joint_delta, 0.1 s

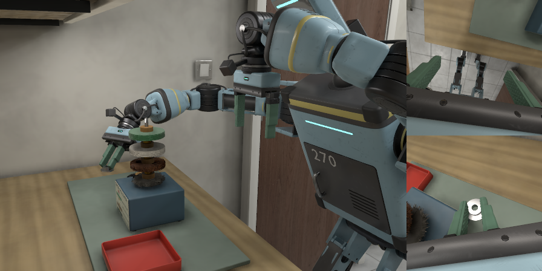R joints 120 59 -98 79 -66 40 -28, 682 -351 150, 61 46 -64, 61 -80 0, 21. L joints 144 19 -84 92 118 -103 78, 432 49 325, 0 0 -100, 0 -100 0, 110. Torso joints 417. Base. Camera 876 700 507, -43 -87 -25, -90 44 1

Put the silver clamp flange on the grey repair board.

R411477545425570498354490
